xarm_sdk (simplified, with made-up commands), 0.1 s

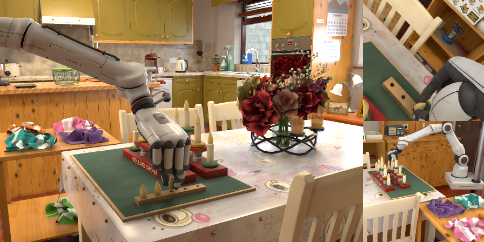R 740 -14 825, 0 0 -100, 62 -78 0, 1, tips 21 49 176, 23 82 178, 9 61 100, -14 57 90, -30 56 81. Camera 695 -863 1136, 8 98 -18, 100 -9 -1
arm.set_servo_cartesian([740.2, -14.4, 824.7, -180.0, 0.2, 38.5])
arm.set_gripper_position(8)
arm.move_thumb(21.4, 48.9, 176.1)
arm.move_index(22.9, 81.8, 177.7)
arm.move_middle(8.9, 61.2, 100.4)
arm.move_ring(-13.9, 57.2, 89.5)
arm.move_little(-29.9, 56.4, 80.5)

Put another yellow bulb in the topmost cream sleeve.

arm.set_servo_cartesian([738.6, -3.4, 858.7, -179.9, 0.2, 38.5])
arm.set_gripper_position(0)
arm.move_thumb(22.3, 60.6, 172.6)
arm.move_index(24.5, 71.4, 174.1)
arm.move_middle(8.8, 61.1, 96.4)
arm.move_ring(-13.9, 57.2, 86.4)
arm.move_little(-29.0, 56.9, 77.4)
